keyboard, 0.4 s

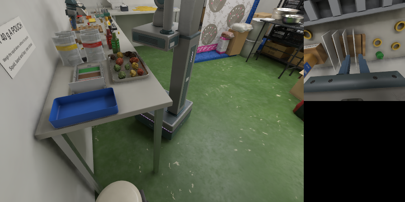R -627 290 1243, -16 99 -5, 27 0 -96, 21. Base. Camera 1236, 0 66 75, 100 0 0

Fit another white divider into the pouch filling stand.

> f7
